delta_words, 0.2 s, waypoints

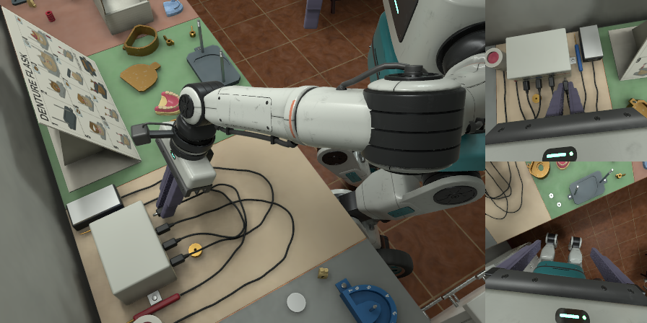R 119 459 666, 0 100 0, 5 0 100, 128. L -160 669 330, -37 91 -20, -48 0 88, 12. Camera 1501, -2 84 54, 100 2 0

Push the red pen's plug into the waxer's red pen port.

R right 0 tipaway 0 L left 1 near 1 tipaway 0 close 12
